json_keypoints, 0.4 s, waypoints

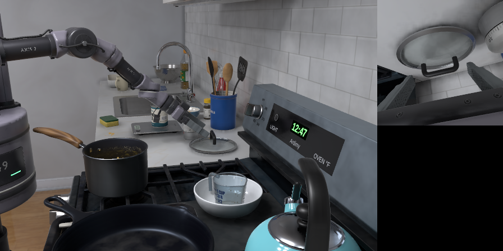R 412 684 988, 62 49 -62, -62 79 0, 110. Camera 1148 -543 1424, -53 80 -28, 84 55 -1
{"arm": {"points": [337.4, 625.2, 1062.3, 451.8, 632.4, 988.3, 371.6, 734.7, 988.3]}}

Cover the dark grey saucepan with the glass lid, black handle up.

{"arm": {"points": [366.3, 649.0, 1034.2, 481.1, 656.1, 960.8, 400.7, 758.3, 960.1]}}
